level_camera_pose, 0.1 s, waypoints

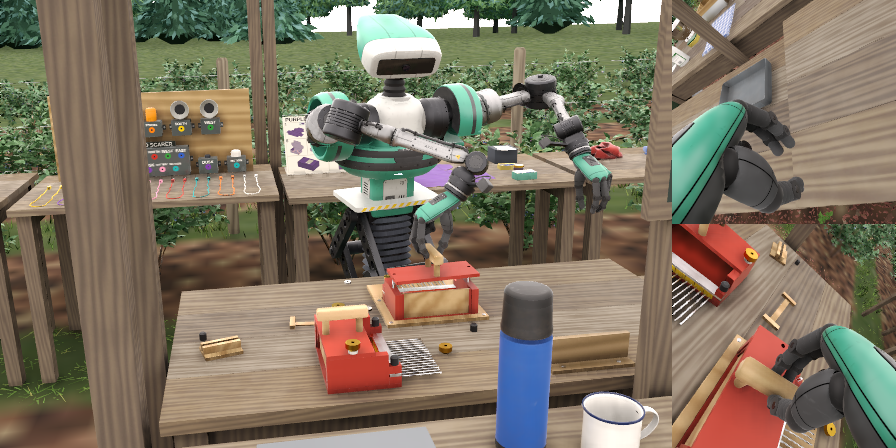R 205 513 1523, -1 100 1, -99 -1 -17, 16, tips 15 31 124, 24 62 125, 7 62 125, -10 43 56, -22 41 51. L 663 497 1821, 1 100 1, -44 0 90, 32, tips 15 -23 124, 24 -70 126, 6 -70 125, -10 -40 66, -21 -39 59. Base. Camera 1505, -1 28 96, 100 3 0
R551628631499600501401499483016t500500500i500500500m500500500r500500500l500500500 L666624705501600501456500590032t500500500i500500500m500500500r500500500l500500500 B500500500

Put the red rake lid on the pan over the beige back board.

R551629631498600501401498485002t503525490i497487495m498486494l501500501 L666624706502600500456500590032t500501500i500499499m500499500l499500500
